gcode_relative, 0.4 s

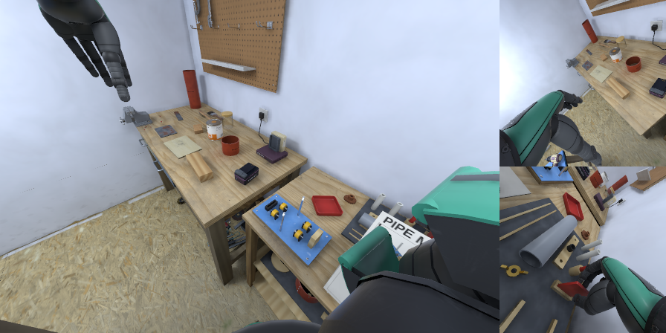R 20 -789 82, 5 -29 -96, 99 16 0, 17, tips 15 31 124, 23 62 125, 6 63 125, -10 40 66, -21 39 60. L 497 -8 544, 0 0 -100, -100 0 0, 96, tips 15 12 123, 21 -106 124, 4 -106 125, -13 -107 122, -28 -104 102. Base. Head -30 38. Camera 79 -44 624, 68 -39 -62, -50 -87 0

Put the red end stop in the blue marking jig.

T1 G91 G1 X0.8 Y-0.1 Z-1.9 A0.0 B0.0 C0.0 S13.7
T1 M100 (thumb) -0.5 2.5 0.3
T1 M100 (index) 0.0 -2.1 0.0
T1 M100 (middle) 0.0 -2.1 0.0
